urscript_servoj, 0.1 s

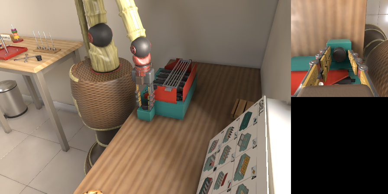R joints 75 -5 42 114 -1 28 59, 129 -376 868, 0 -1 -100, -73 68 0, 47. Torso joints 181. Base. Camera -136 -1169 1458, 27 79 -55, 93 -36 -6
servoj([1.3102, -0.0829, 0.7298, 1.9916, -0.0116, 0.4945, 1.0223])
rq_move(165)
set_torso([0.181])
set_base([0.000, 0.000, 0.0000])

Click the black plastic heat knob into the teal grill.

servoj([1.3112, -0.0927, 0.7224, 1.9968, -0.0124, 0.5075, 1.0221])
set_base([0.000, 0.000, 0.0001])
